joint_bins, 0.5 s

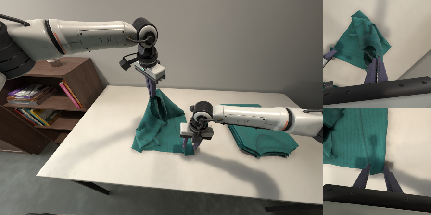R joints 80 33 -100 104 -103 77 75, 417 -119 43, 0 0 -100, -2 -100 0, 44. L joints 108 19 -102 78 -82 81 17, 568 81 257, 21 0 -98, 65 75 13, 4. Torso joints 402. Base. Camera 152 6 574, 71 5 -70, 7 -100 0

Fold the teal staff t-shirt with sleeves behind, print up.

123 124 119 121 122 117 128 88 128 128 128 128 128 128 128 2 127 128 128 128
